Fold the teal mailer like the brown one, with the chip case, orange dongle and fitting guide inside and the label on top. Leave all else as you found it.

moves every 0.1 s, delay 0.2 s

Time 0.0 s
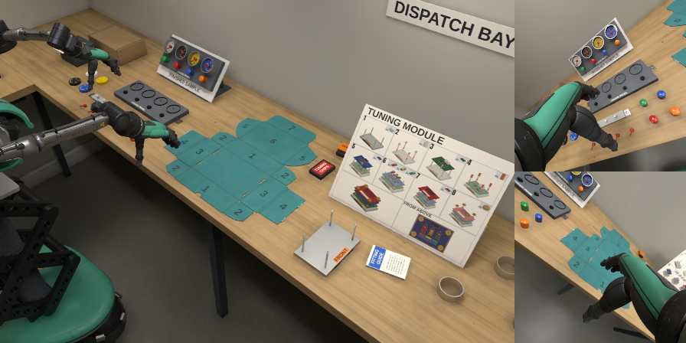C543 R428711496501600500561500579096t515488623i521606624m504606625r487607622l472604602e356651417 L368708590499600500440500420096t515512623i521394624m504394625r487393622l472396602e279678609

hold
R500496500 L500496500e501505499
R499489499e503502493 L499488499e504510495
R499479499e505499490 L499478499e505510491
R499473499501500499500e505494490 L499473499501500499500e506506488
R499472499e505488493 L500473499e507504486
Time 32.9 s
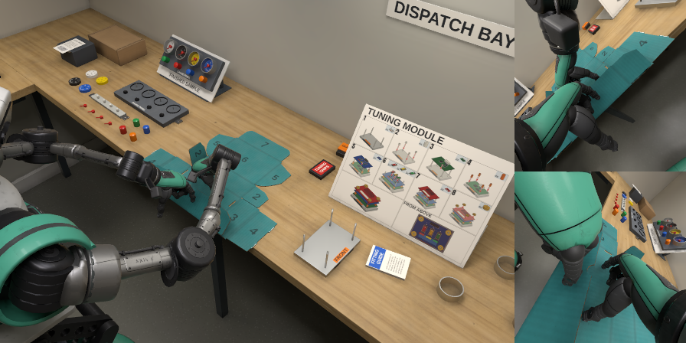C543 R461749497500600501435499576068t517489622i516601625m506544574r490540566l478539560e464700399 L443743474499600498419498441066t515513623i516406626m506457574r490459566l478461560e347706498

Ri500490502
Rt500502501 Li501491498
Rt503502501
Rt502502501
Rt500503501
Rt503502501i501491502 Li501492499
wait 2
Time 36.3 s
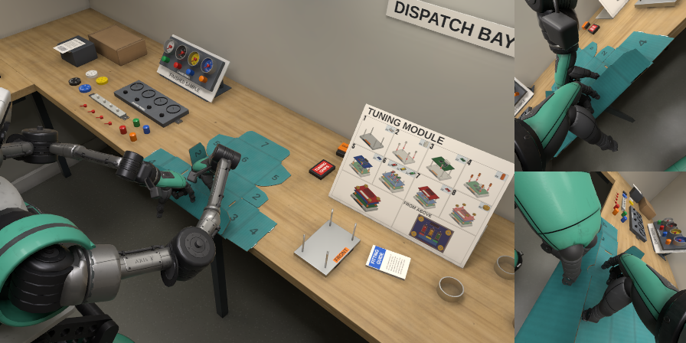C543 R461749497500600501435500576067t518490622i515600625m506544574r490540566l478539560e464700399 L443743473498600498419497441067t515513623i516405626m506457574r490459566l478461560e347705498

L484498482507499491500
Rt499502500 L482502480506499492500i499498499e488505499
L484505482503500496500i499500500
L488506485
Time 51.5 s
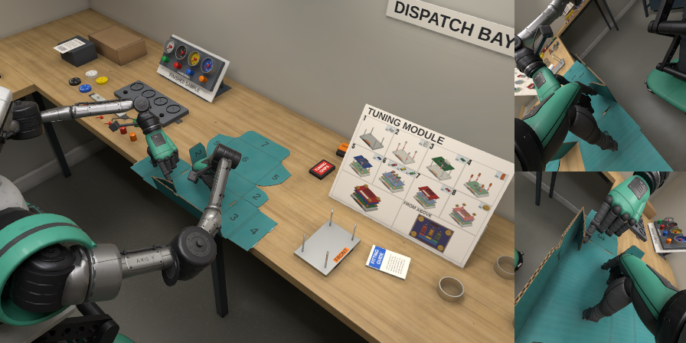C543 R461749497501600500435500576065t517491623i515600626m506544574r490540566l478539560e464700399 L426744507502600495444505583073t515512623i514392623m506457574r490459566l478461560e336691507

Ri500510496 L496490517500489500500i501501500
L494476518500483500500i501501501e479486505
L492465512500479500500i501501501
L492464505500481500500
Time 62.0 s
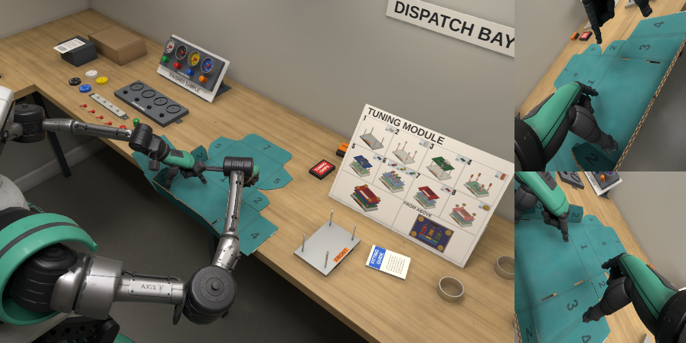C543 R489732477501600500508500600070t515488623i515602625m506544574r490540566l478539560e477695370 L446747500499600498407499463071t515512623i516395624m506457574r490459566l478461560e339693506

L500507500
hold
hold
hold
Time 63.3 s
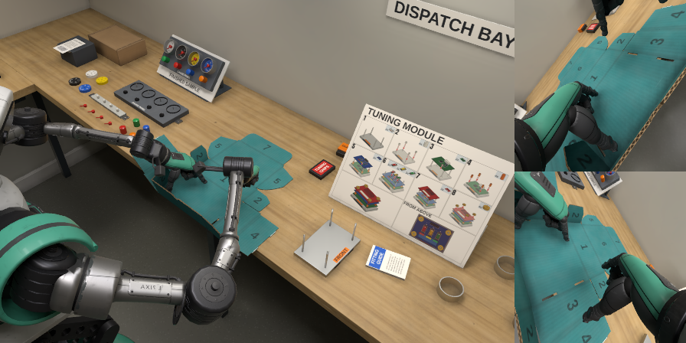C543 R489732477501600500508500600070t515488623i515602625m506544574r490540566l478539560e477695370 L446750500500600500409500458072t515513622i515395624m506457574r490459566l478461560e340695505

R517491506488525502500t500512500 L499507501t501498500
R521489509486530503500t500508500i500493499 L499507500500500500500t501496501
R525491511486531503500i500496500 L499506500502500499500t501495501
R527495512488526502500i500499500 L499506499504500497500
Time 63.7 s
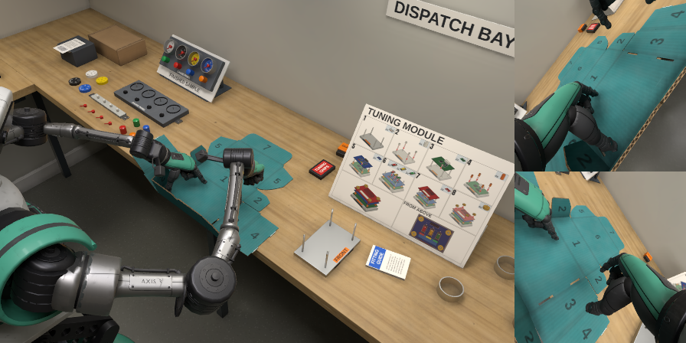C543 R495728478495599486538515591045t515506624i516589625m506544574r490540566l478539560e477691380 L446750500500600500409500458072t515513622i515395624m506457574r490459566l478461560e339695505

R527502513492516501500t500511499i500492500m500500499r500500498l501500499 L498505499506500495500
R522506511496507500500t500499500i499500500m501500500r500500499l501500500 L497505498507500493500i500497499
R513505507t500509499i500489499m500500499r500500498l500500499 L498505498508500492500
Rt500495500i500502500m500500501r500500501l500500501 L498505498509500492500
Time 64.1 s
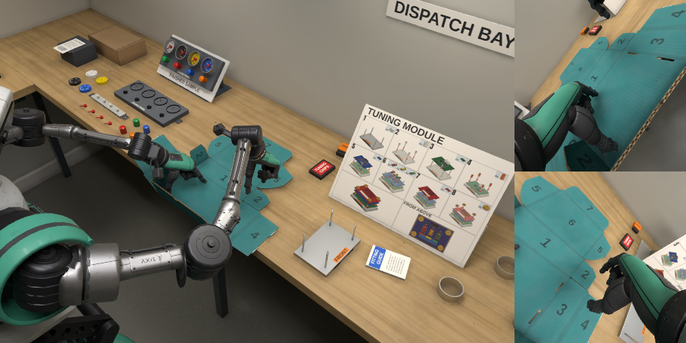C543 R503728482487596477559526577035t515513624i516583626m506544574r490540566l479539559e473686394 L446749500505600505409506458072t515513622i515395624m506457574r490459566l478461560e337696505

L498505499509500492500
R501502501 L498505499508500493500
R502505501 L499505500508500493500t502496501
R503511503l500500499 L499505500506500494500
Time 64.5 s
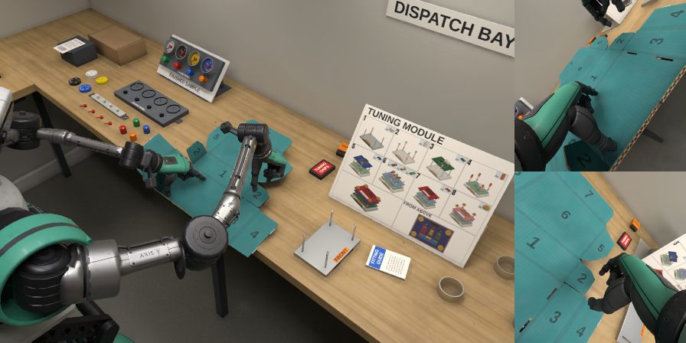C543 R505728483488596477559526576039t515510624i515584626m506544574r490540566l479539560e473686395 L445748499516597517411522460072t515512622i515393623m506457574r490459566l478461560e333698504

R505520506 L500506501504500496500t502496501i501500500
R506527507 Le499501500
R504529505 Li501501500
R500526501 Lt503496501
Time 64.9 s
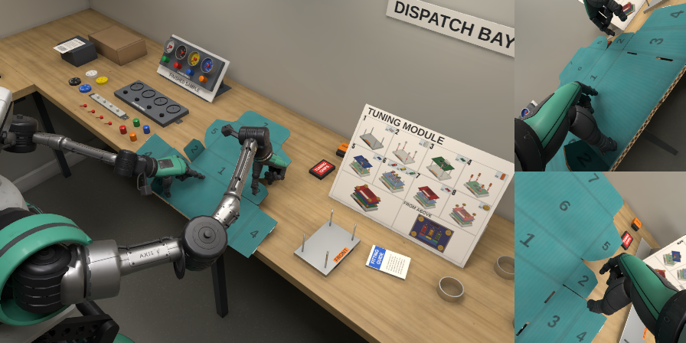C543 R506734484488596476559526576040t515509624i515584626m506544574r490540566l478539559e471688397 L445748499521595523412529461072t514512622i515393623m506457574r490459566l478461560e332700504

R493519493
R489511487 L501507502499500501500
R490505489500500501500 L501508503497500502500
R494501495499500502500 L502508503495500504500t503496501
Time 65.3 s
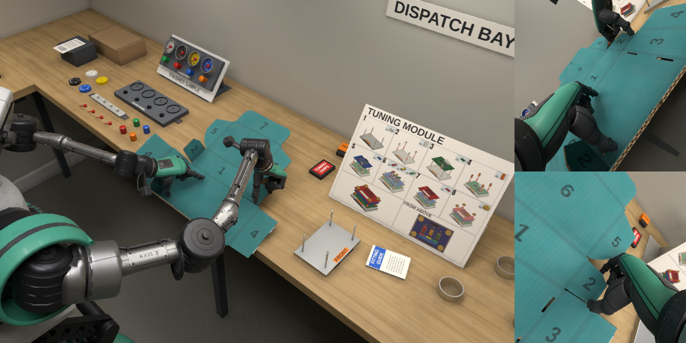C543 R505742483488596477559526576040t515509624i515584626m506544574r490540566l478539559e471692393 L445748499521595523412529461071t515512622i515395624m506457574r490459566l478461560e332699504

R497499500498500503500 L502508504494500506500
R498497503498500503500 L502509504493500507500
R498497504498500503500 L502509503492500507500
R498496503498499503500i500498500 L502509503492500507500i500498499
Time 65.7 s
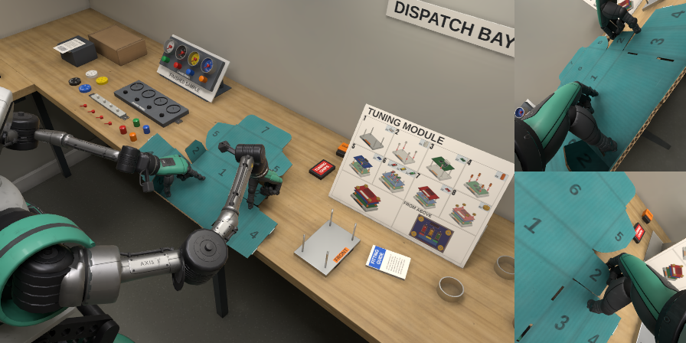C543 R502743481485596475559528576041t515509624i515586625m506544574r490540566l478539559e472692393 L445748499515598516411520460072t515513622i515395624m506457574r490459566l478461560e334697505

R498496503499499503500i500497500 L502509503491499508500
R498495504499499502500 L502509503492499508500
R496492506499500502500i501496500 L501509502493500507500
R491489509i501496500 L500508502495500505500i500497498
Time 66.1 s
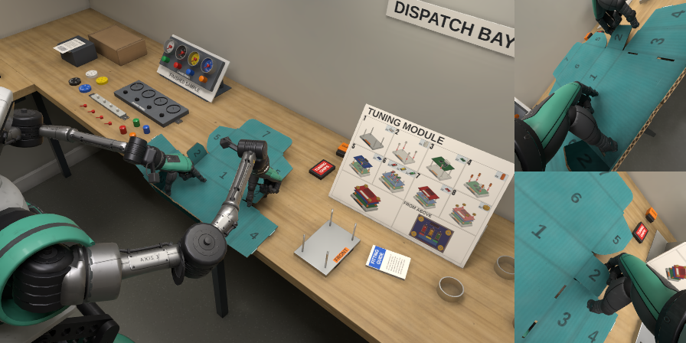C543 R502741481482595473557532575041t515509624i514586625m506543574r490540566l478539559e471691395 L446749500505600505409506458072t515513622i516395624m506457574r490459566l478461560e338695505

R485487514i501496500e497491510
R480489518 Lt503496501i500496498
R478493520 Li500496498
R477502520 Li500495498
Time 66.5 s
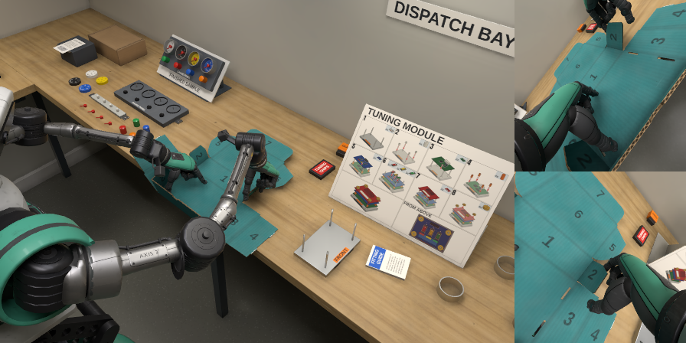C543 R496736486481594473557534575040t515509624i515583625m506544574r490540566l478539559e470688399 L446750500499600500409499458071t515512622i516395624m506457574r490459566l478461560e340694505

R480508519 Li499495497
R483513517 L500507500
R487515512i501500500 Li499495497
R491514508i501501500
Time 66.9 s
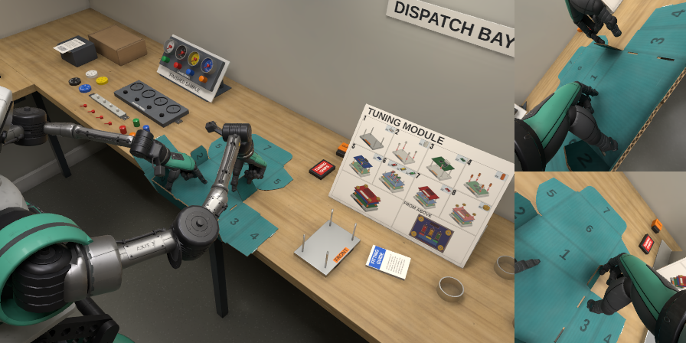C543 R489738493481594472557534575039t515509624i515582625m506544574r490540566l478539559e465689406 L446750500499600500409499458072t516512622i515394623m506457574r490459566l478461560e340694505

R496510504i501502500
R501503501
R507493496i500503501
R512481492 Li500494497
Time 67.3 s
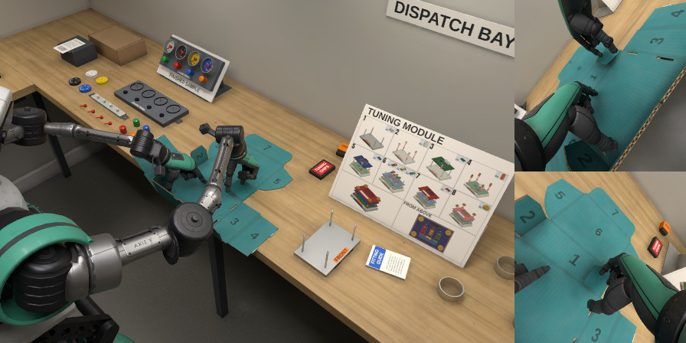C543 R485742496481594473557534575039t515509624i516582625m506544574r490540566l478539559e463690407 L446750500499600500409499458072t515512622i515394623m506457574r490459566l478461560e340694505

R514468489 Lt502496501
R512462491 Li500494497
R509464494 Li500494497
R506475497 Li500494497
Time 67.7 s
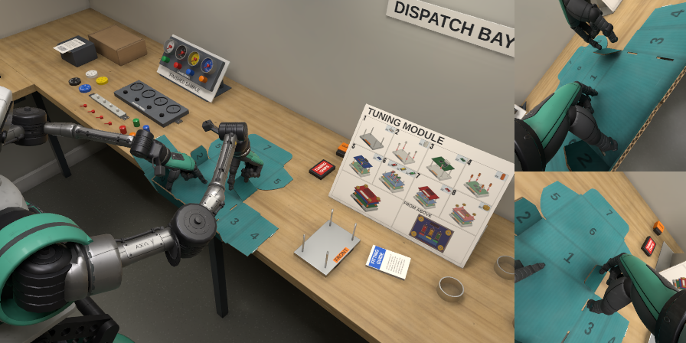C543 R489733492481594473557533575040t515509624i516585626m506544574r490540566l478539559e467686404 L446750500499600500409499458072t515512622i515393623m506457574r490459566l478461560e340694505

R504487499 Li500494497
Li500494497
hold
hold
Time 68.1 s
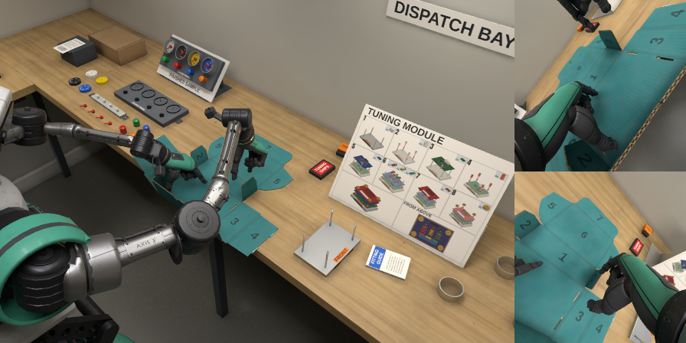C543 R491724491481594473557533575040t515509624i516585626m506544574r490540566l478539559e468684404 L446750500499600500409499458072t515511622i515393623m506457574r490459566l478461560e340694505

hold
Li500493497
hold
R502501502
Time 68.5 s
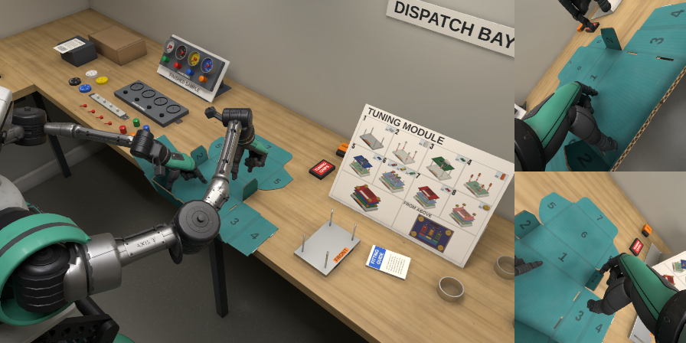C543 R491724491481594473557534575040t515509624i516585626m506544574r490540566l478539559e468684404 L446750500499600500409499458072t515511622i515393623m506457574r490459566l478461560e340694505

Li501497498
R501501501 Li501499499
Li501500499
hold
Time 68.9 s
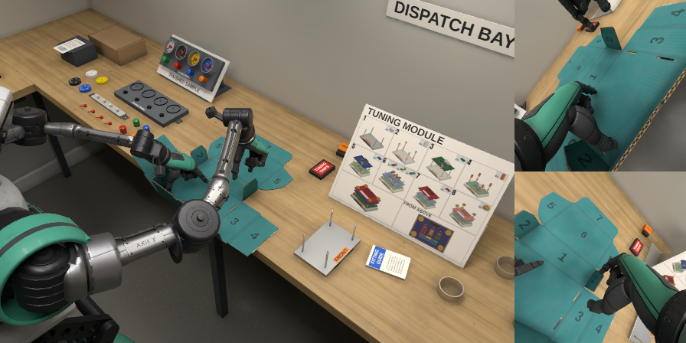C543 R491724491481594473557534575040t515509624i516585626m506544574r490540566l478539559e468683404 L446750500499600500409499458073t516512622i515390622m506457574r490459566l478461560e340694505

Li500499499
Lt501496501i500499499
Li500500499
hold
R499501493501498500500t500492500i500507499 L500503500
R496502480504494499500t500487500i500513499e517510469 L500497500500502500500i500500499
R493504463507491497500t500483499i500514499e525517445 L503493498500508500500
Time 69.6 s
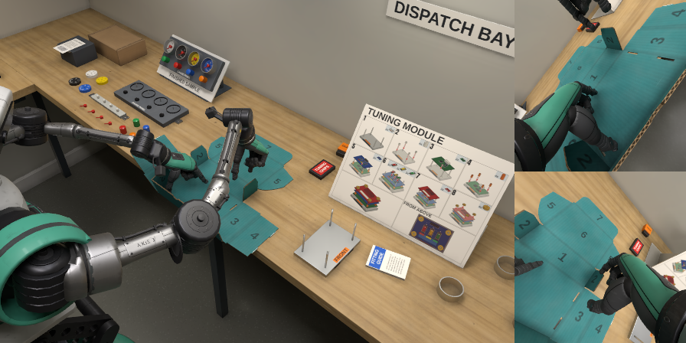C543 R491725490481594473556533576042t515508624i516586626m506544574r490540566l478539559e469684403 L446750500499600500409499458073t516512622i515392622m506457574r490459566l478461560e340694505

R490504448510488496500t500485499i500513499 L508491495500517500500i500499499
R487504438512485496500i500509498 L512491493500526500500t499502500i500499499
R485505431513483496500 L514493492500532500500t499503500i500499500
R485506429513482495500 L515496492500536500500t499503500
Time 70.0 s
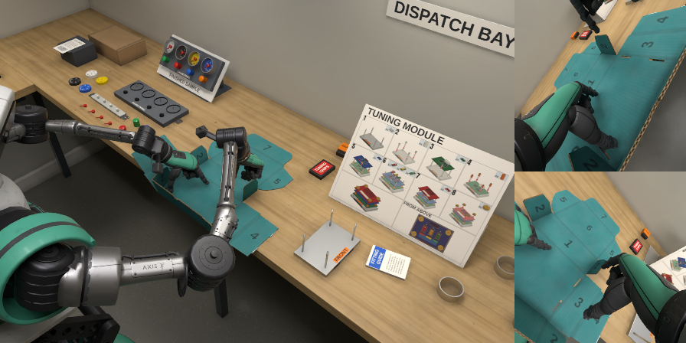C543 R488726473490598483545520587070t515489623i515603624m506544574r490540566l478539559e477691376 L449747499498600500402498478068t516509623i515395624m506457574r490459566l478461560e341692506

R484507428513482495500 L516498491500537500500t499502500
R481507430512483496500 L516498492500535500500
R473509434509486498500 L511501494500526500500
R466514444505488499500 L506504496500516500500
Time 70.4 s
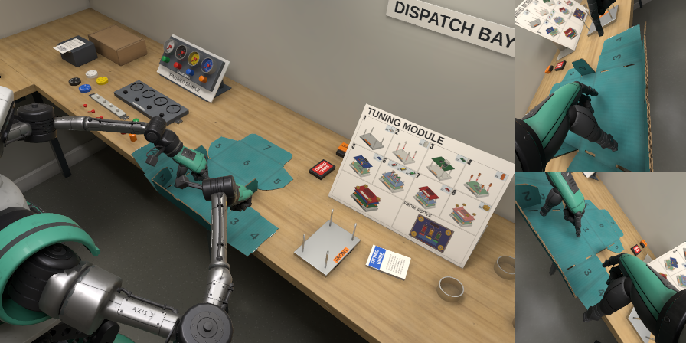C543 R482729445500600500523500597071t515488623i515606623m506544574r490540566l478539559e475686337 L455746495497600500404497527072t515513623i515394624m506457574r490459566l478461560e349691504

R463523461502488500500 L502511499500507500500
R469530480501488501500 L500514501e504503497
R489532500500487501500 L500515501e502502499
R509528512500486501500 L500511501e501502499
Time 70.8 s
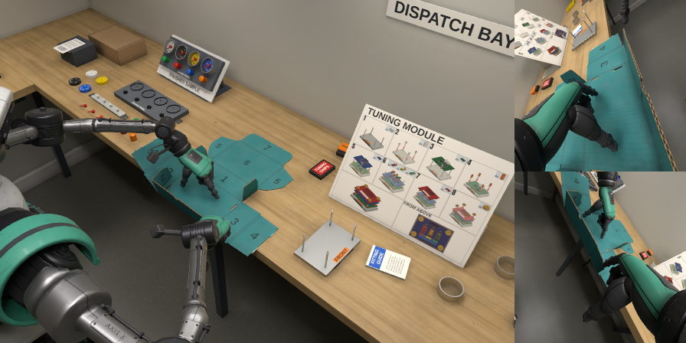C543 R468738429502600505507495600071t515488623i515606623m506544574r490540566l478539559e468672320 L456749494498600500409498541072t515513623i515394624m506457574r490459566l478461560e353693502

R525517518499484501500 L500510501
R532504521500483500500 Li500501500
R531497524500482500500e510523528 Lt500498501
R526495527500480500500e511522534 L499510501
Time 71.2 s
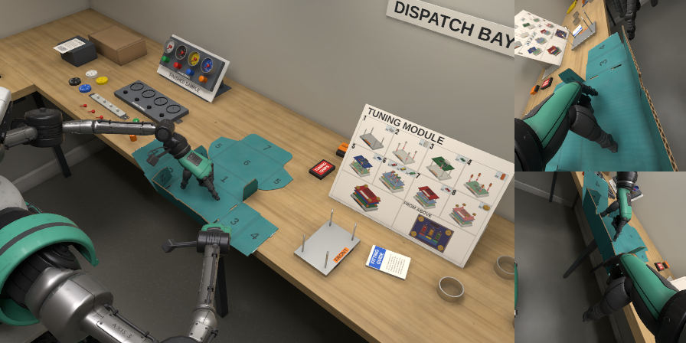C543 R475745435500600504485496599071t515488623i516606623m506544574r490540566l478539559e471682327 L457750494499600500409499540074t515514622i515394624m506457574r490459566l478461560e353693502

R521494531500477500500
R515494533501475500500i499502500 Lt500496501
R509496535501473500500
R502498535501472499500i499503499 Lt501495502i500501501
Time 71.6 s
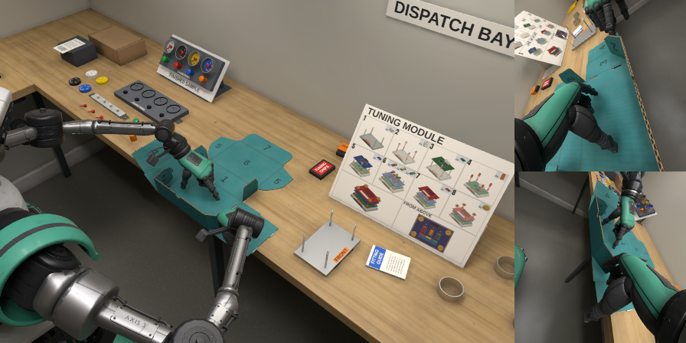C543 R483743446498600504456495590070t515488623i516604624m506544574r490540566l478539559e476692343 L457750494500600500409500540074t515514622i515394623m506457574r490459566l478461560e353693502

R495499535500470499500
R489500531500470499500i499503498 Li500502500
R483502525500473500500i499504498 Lt501494502
R480504517500478500500i500503498 Li500502500
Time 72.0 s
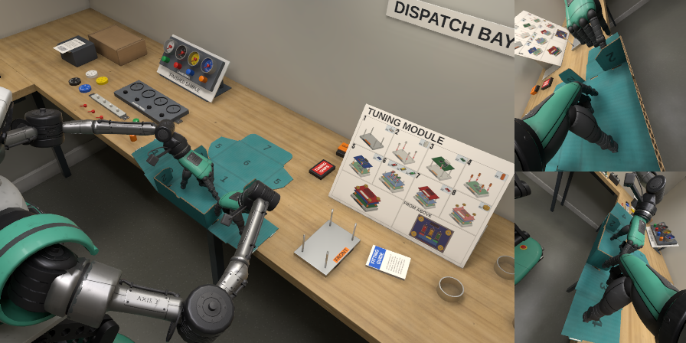C543 R482742459496600503424495565070t515488623i515604624m506544574r490540566l478539559e477697366 L457750494499600500409499541074t515514622i515394624m506457574r490459566l478461560e353693502

R481505508500486500500i500501500 Lt500494502i499504501
R485504502500492500500i501498501 Li500506502
R491504498i501496502 Lt500493502i500508503
R498500498500501500500i501495502 Li500510503
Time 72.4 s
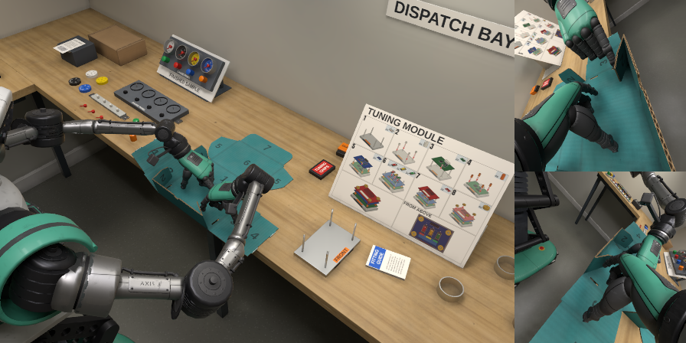C543 R473743463496600502411495545071t515488623i514604624m506544574r490540566l478539559e475698375 L457750494499600500409499541074t515514623i515394623m506457574r490459566l478461560e353693502

R510495499500507500500i501495502 Li500512503
R518486498500512500500i501495501e506491489 Li500513503
R518473496499518500500e508486481 Lt500492503i500514504
R513464493499520500500i501499500
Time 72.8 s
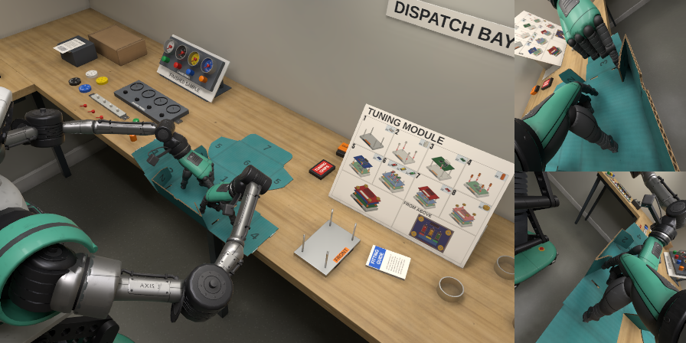C543 R476741462496600503415495552068t515488623i515598626m506544574r490540566l478539559e476697372 L457750494500600500409500541074t515514622i515395623m506457574r490459566l478461560e353693502

R507465493500518500500i500507499 L498510501501500503500t500491503
R503473495500514500500i500509498 Lt500490503i500513503
R501486498
hold
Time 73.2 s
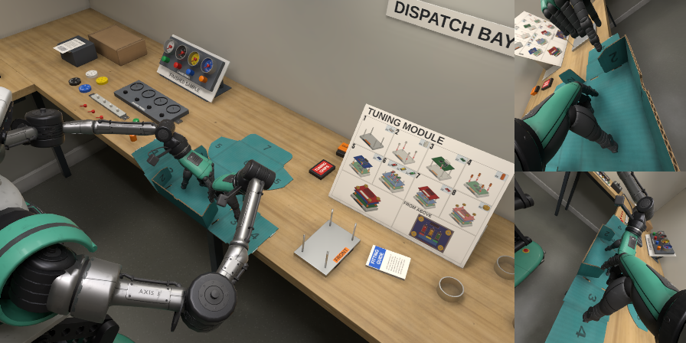C543 R479727459497600503431496573070t515488623i516604625m506544574r490540566l478539559e478692364 L457750494500600500409500541072t515513623i515396624m506457574r490459566l478461560e353693502

hold
hold
hold
Lt501491503
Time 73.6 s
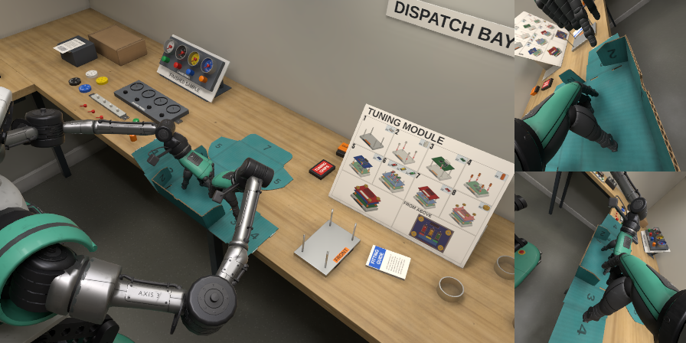C543 R479726459497600503432496573070t515488623i516602625m506544574r490540566l478539559e479692363 L457750494500600500409500541071t515513623i515397624m506457574r490459566l478461560e353693502

hold
Li501512503
R501501499500502500500
R502505490501508501500
